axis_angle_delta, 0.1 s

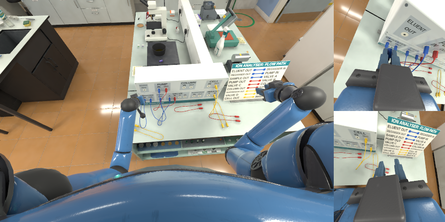R 453 -497 1201, 72 -16 -67, 14 -92 37, 30. L 590 133 993, 68 -9 -72, 14 -96 25, 13. Base. Camera 97 -5 1669, 50 -4 -87, -8 -100 0

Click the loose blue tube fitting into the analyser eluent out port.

right position: 0.0 0.0 0.0
left position: 1.7 -2.1 1.0; rotation: 0.84 -0.36 -0.41 13.4; gripper: 0.0
base: 0.0 0.0 0.0
